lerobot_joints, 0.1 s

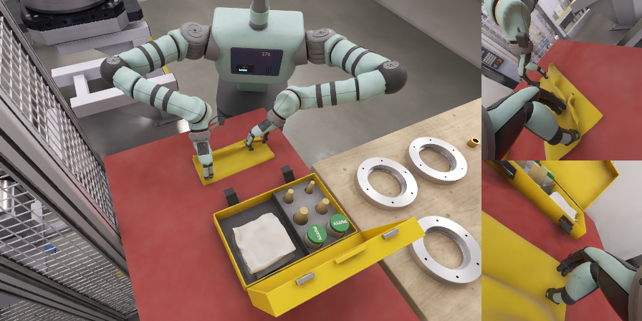R joints 88 67 -77 122 -148 76 -130, 515 -142 13, 0 0 -100, 97 22 0, 34, tips 13 16 104, 18 62 105, 3 62 105. L joints 106 58 -94 132 74 -49 65, 392 20 17, 0 0 -100, -50 87 0, 40, tips 13 -13 105, 18 -66 106, 3 -66 106. Torso joints 194. Base. Camera 1039 -32 792, -59 0 -81, -5 100 3
{"right_j1.pos": 87.6, "right_j2.pos": 67.3, "right_j3.pos": -77.1, "right_j4.pos": 121.6, "right_j5.pos": -147.5, "right_j6.pos": 76.3, "right_j7.pos": -130.0, "right_grip.pos": 42, "right_thumb_x.pos": 12.7, "right_thumb_y.pos": 16.1, "right_thumb_z.pos": 104.5, "right_index_x.pos": 17.5, "right_index_y.pos": 62.4, "right_index_z.pos": 105.1, "right_middle_x.pos": 3.5, "right_middle_y.pos": 62.4, "right_middle_z.pos": 105.1, "left_j1.pos": 105.9, "left_j2.pos": 58.0, "left_j3.pos": -94.2, "left_j4.pos": 132.1, "left_j5.pos": 73.8, "left_j6.pos": -49.1, "left_j7.pos": 65.3, "left_grip.pos": 50, "left_thumb_x.pos": 13.0, "left_thumb_y.pos": -12.8, "left_thumb_z.pos": 104.7, "left_index_x.pos": 17.8, "left_index_y.pos": -66.0, "left_index_z.pos": 105.6, "left_middle_x.pos": 3.3, "left_middle_y.pos": -65.8, "left_middle_z.pos": 105.5, "t1.pos": 194.1, "forward.pos": 0.0, "left.pos": 0.0, "turn_left.pos": 0.0}

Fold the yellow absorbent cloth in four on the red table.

{"right_j1.pos": 87.5, "right_j2.pos": 67.3, "right_j3.pos": -77.1, "right_j4.pos": 121.5, "right_j5.pos": -147.5, "right_j6.pos": 76.2, "right_j7.pos": -130.0, "right_grip.pos": 42, "right_thumb_x.pos": 12.6, "right_thumb_y.pos": 15.4, "right_thumb_z.pos": 104.4, "right_index_x.pos": 17.5, "right_index_y.pos": 62.4, "right_index_z.pos": 105.1, "right_middle_x.pos": 3.4, "right_middle_y.pos": 62.7, "right_middle_z.pos": 106.0, "left_j1.pos": 105.6, "left_j2.pos": 58.1, "left_j3.pos": -93.8, "left_j4.pos": 135.3, "left_j5.pos": 72.1, "left_j6.pos": -51.3, "left_j7.pos": 69.3, "left_grip.pos": 50, "left_thumb_x.pos": 12.9, "left_thumb_y.pos": -13.1, "left_thumb_z.pos": 104.7, "left_index_x.pos": 17.8, "left_index_y.pos": -65.9, "left_index_z.pos": 105.6, "left_middle_x.pos": 3.4, "left_middle_y.pos": -65.9, "left_middle_z.pos": 105.5, "t1.pos": 194.0, "forward.pos": 0.0, "left.pos": 0.0, "turn_left.pos": 0.0}
